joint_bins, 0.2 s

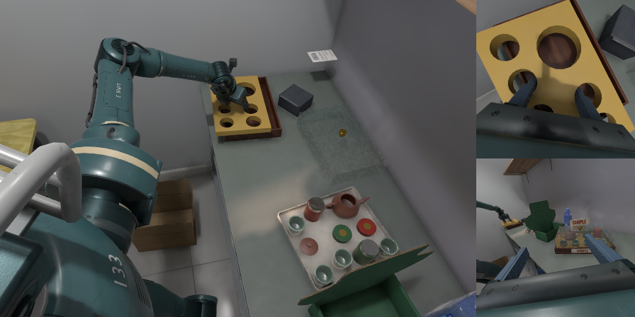R joints 0 40 29 88 -58 90 -77, 419 -377 866, 42 90 -7, 91 -42 8, 110. L joints 75 109 -106 80 -100 38 44, 224 777 731, 22 42 -88, 89 -46 1, 73. Torso joints 264. Base. Camera 270 -51 1479, -2 61 -79, 100 7 2

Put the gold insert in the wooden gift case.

128 128 128 128 128 128 128 255 130 116 127 109 140 128 116 146 128 128 128 128
